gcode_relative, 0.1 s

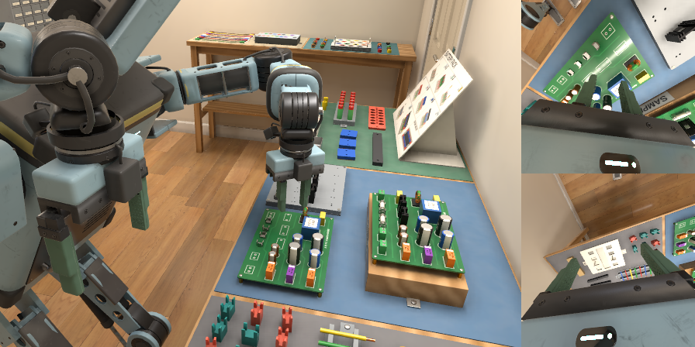R 380 -282 1118, 0 0 -100, 0 100 0, 110. L 480 165 940, 0 0 -100, 75 66 0, 41. Base. Camera 664 -590 1423, -29 83 -47, 94 33 2

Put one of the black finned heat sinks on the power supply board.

T2 G91 G1 X1.8 Y21.1 Z0.0 A0.1 B0.2 C7.8 S40.7
